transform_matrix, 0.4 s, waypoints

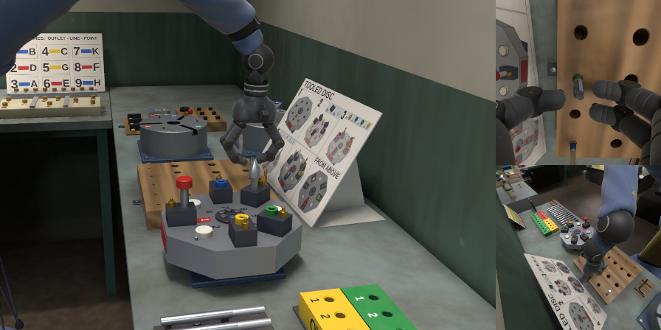R 685 -548 887, -4 1 -100, -92 39 4, 26, tips 0 -25 158, 15 24 160, -15 24 160. Camera -166 -1609 1356, 59 74 -33, 79 -61 3
matrix: -0.395 -0.918 -0.036 0.685 -0.919 0.394 0.013 -0.548 0.002 0.038 -0.999 0.887; gripper: 0.026; thumb: 0.000 -0.025 0.158; index: 0.015 0.024 0.160; middle: -0.015 0.024 0.160

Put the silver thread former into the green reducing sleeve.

matrix: -0.395 -0.918 -0.029 0.686 -0.919 0.395 0.013 -0.548 0.000 0.031 -1.000 0.876; thumb: 0.000 -0.026 0.158; index: 0.015 0.023 0.160
